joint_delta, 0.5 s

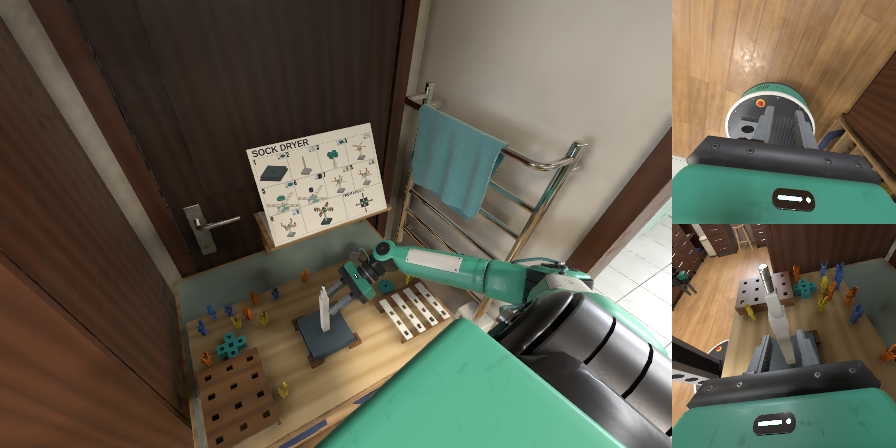R joints 9 56 -33 87 122 -58 -96, 493 -319 956, 15 85 -50, 98 -18 0, 36. L joints -50 -4 27 99 -157 53 -123, 5 401 704, 0 0 -100, 100 3 0, 30. Torso joints 859. Base. Head -38 42. Camera 118 -52 1658, 59 -46 -66, -61 -79 0

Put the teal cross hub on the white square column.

R530592509604458504634506 L500501500499501500500500 B500500500 E500500
